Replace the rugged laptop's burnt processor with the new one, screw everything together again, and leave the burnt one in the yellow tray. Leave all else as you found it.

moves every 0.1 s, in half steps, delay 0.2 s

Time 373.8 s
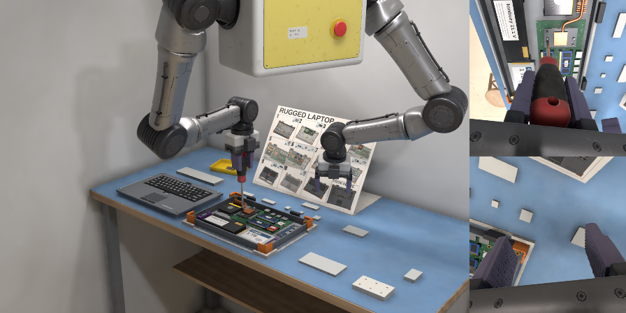C520 R577681665503598517599500485082e639604616 L507663667500600500580500560031e456615604

L500514500502502500500
L500512500502510500500
L500506500500526500500
L502502502500560500500e473480527
L502502500500596500500
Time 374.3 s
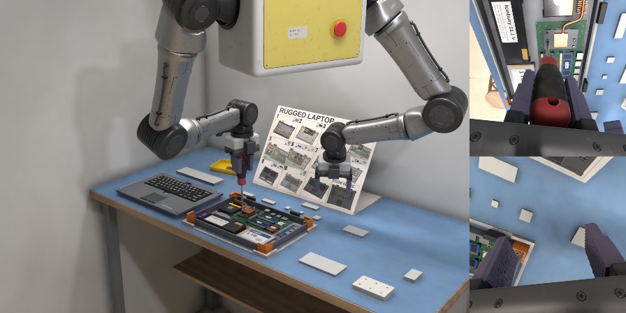C520 R577681665503598517599500485082e639604616 L507666667500600500582500558031e456615604

L502504498500614500500
L502504498500614500500
L502504498500616500500
L500504498500616500500e470460548
L500504498500616500500
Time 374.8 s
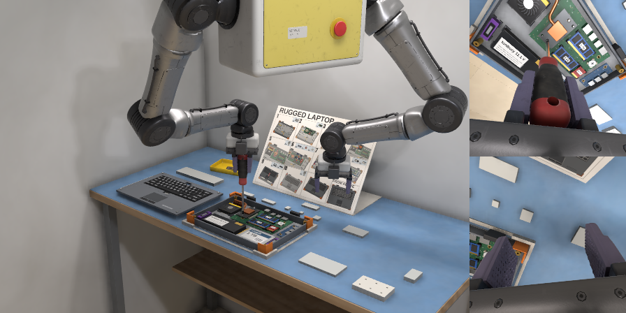C520 R577681665502598517599500485082e639604616 L508666667500600500598500479031e448608613

L500504498500616502500
L502504498500616502500
L500504498500616502500
L500504500500616500500
L500504500500616500500e496454547
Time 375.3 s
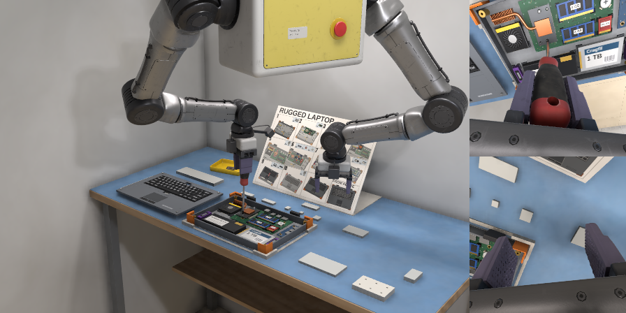C520 R577681665503598517599500485082e639604616 L508666667500600500529500404031e441598625

L500504498502618502500
L500504498502618502500
L500504500502616500500
L500504500502610500500
L500504500502572502500
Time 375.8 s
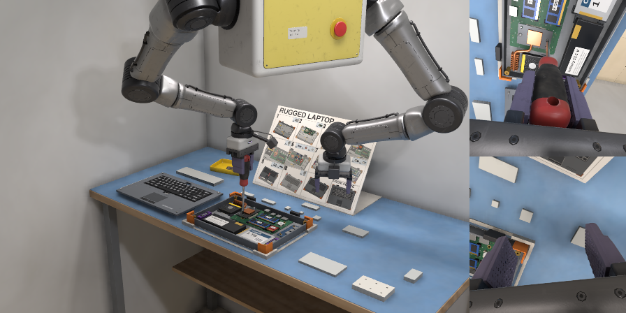C520 R577681665503598517599500485082e639604616 L508666667500600499430500429031e440586636

hold
hold
L500504500502502500500
hold
hold
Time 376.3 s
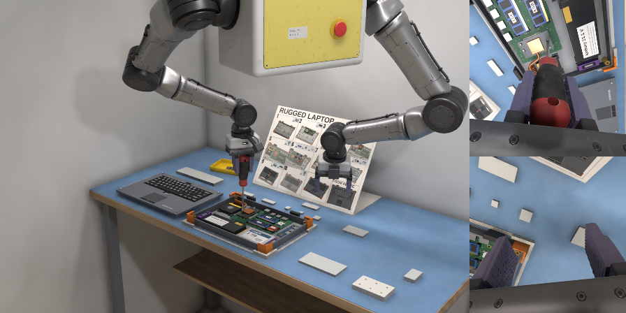C520 R577681665503598517599500485082e639604616 L508666667500600499404500473031e441580641

L500488500502494502500
L500474502502478502500
L503472506502440500500
L507486505500402500500e497528476
L510496503500384500500e504540469
L509500509500380500500e508544467
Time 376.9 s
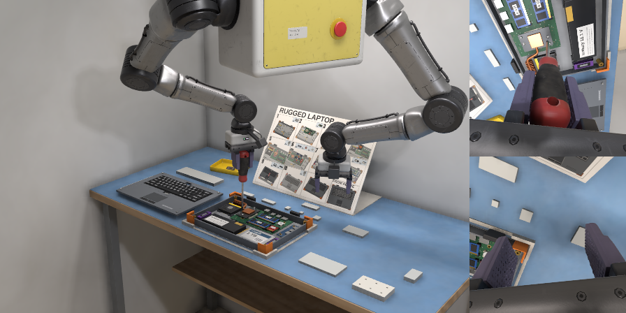C520 R577681665502598517599500485082e639604616 L508662667500600500411500454031e439581640

L509502511500380500500e512546466
L510500513502380500500e518546466
L512500513502380500500e522544465
L512500513500380500500e526542467
L512500515500380500500e530544468
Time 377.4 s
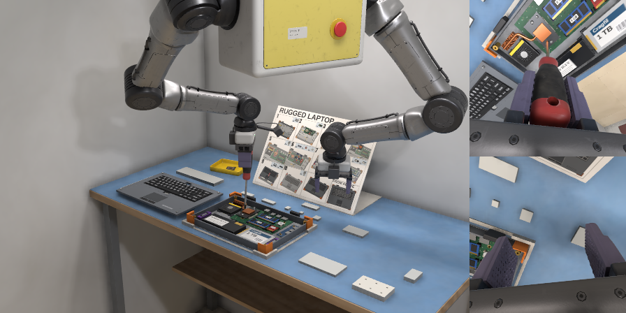C520 R577681665503598517599500485082e639604616 L510661669500600500501500400031e442592631

L512500515502380500500e533542470
L512500515502380500500
L510500515500380500500
L510500513500380500500
L509500511500380502500
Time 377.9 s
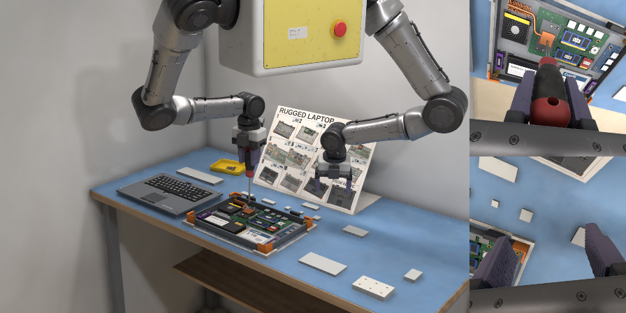C520 R577681665503598517599500485082e639604616 L513661673500600500590500456031e450603623

L509500511500380502500e549530470
L509500511502380500500e551526472
L507500509502380500500e552526467
L507500505500380500500e558526467
L507502505500380502500
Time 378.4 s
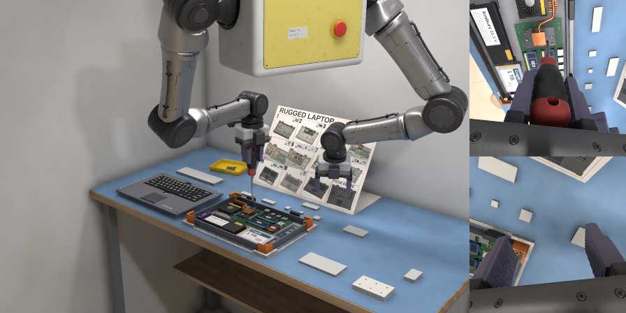C520 R577681665503598517599500485082e639604616 L515661677500600500579500561031e463612614

L505506505502390502500
L502506502502430502500
L500504500
L500502502500496500500
hold
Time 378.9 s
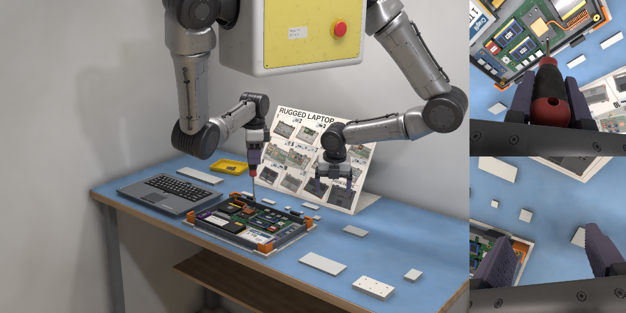C520 R577681665503598517599500485082e639604616 L517663678500600500495500600031e478618606

hold
hold
L500508500
L500514500500504500500
L500512498500512500500
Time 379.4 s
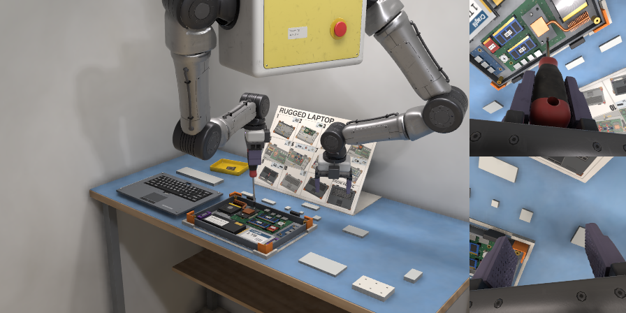C520 R577681665503598517599500485082e639604616 L517663678500600500493500600031e478618606

L500506500500524500500e481496508
L500504500500560500500
L502502502500598500500
L502502500500616498500e448478536
L502502500500620498500
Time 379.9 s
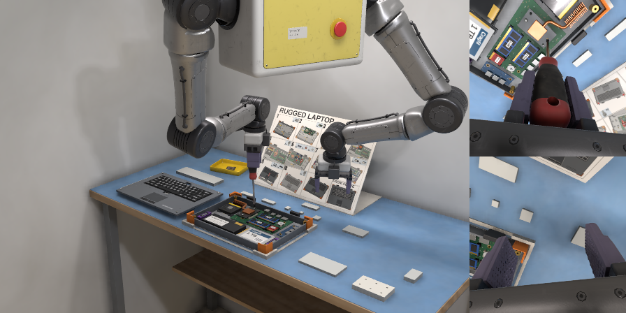C520 R577681665503598517599500485082e639604616 L517665678500600500525500597031e475617608

L502502500500618500500
L502502500500618500500
L500502500500618500500e461466543
L500502500500618500500
L502502500500618500500
